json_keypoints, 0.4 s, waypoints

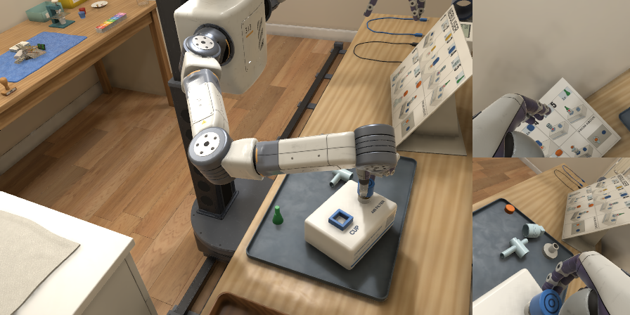R 546 -371 130, -1 1 -100, -1 100 1, 29, tips 15 23 124, 23 66 125, 6 67 125, -10 43 56, -22 42 51. L 513 -3 371, 0 0 -100, -100 0 0, 96, tips 15 12 123, 21 -106 124, 4 -106 125, -13 -107 122, -28 -104 102. Camera 617 -1060 796, -38 66 -65, 90 41 -10
{"right": {"points": [547.0, -372.6, 249.8, 546.4, -395.7, 129.5, 546.0, -346.7, 130.1], "thumb": [15.4, 22.7, 124.4], "index": [23.4, 66.4, 125.3], "middle": [6.5, 67.0, 125.2], "ring": [-10.3, 42.8, 55.8], "little": [-21.7, 41.5, 50.8]}, "left": {"points": [512.8, -2.6, 490.6, 454.7, -2.8, 370.6, 570.7, -2.6, 370.6], "thumb": [15.1, 12.0, 123.1], "index": [21.1, -105.7, 124.2], "middle": [4.0, -106.2, 125.3], "ring": [-12.5, -106.9, 121.5], "little": [-28.1, -104.4, 102.2]}}

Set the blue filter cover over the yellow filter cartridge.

{"right": {"points": [547.1, -372.5, 232.9, 546.5, -388.1, 112.8, 546.3, -354.1, 113.2], "thumb": [16.4, 37.8, 121.3], "index": [22.5, 59.9, 123.7], "middle": [6.3, 59.3, 122.5], "ring": [-10.6, 43.1, 55.6], "little": [-20.9, 40.6, 51.5]}, "left": {"points": [512.7, -2.5, 490.7, 454.7, -2.7, 370.7, 570.7, -2.6, 370.6]}}
